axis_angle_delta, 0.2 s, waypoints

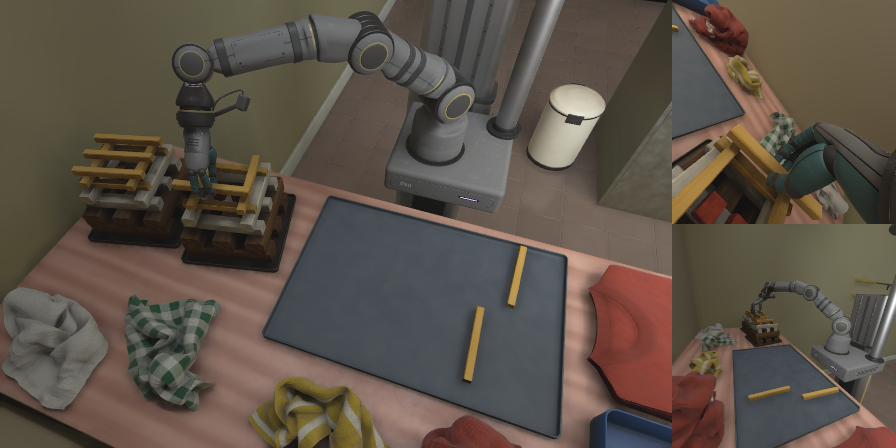R 483 -366 203, 0 0 -100, 98 21 0, 11, tips 12 26 104, 19 49 105, 3 50 105. Base. Camera 904 56 790, -56 -23 -80, -34 94 -3

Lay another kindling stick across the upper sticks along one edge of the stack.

position: -0.1 0.1 0.0; gripper: 0.0; thumb: 0.2 1.7 -0.6; index: -0.2 -1.1 -0.4; middle: 0.0 -0.5 -0.2
base: 0.0 0.0 0.0
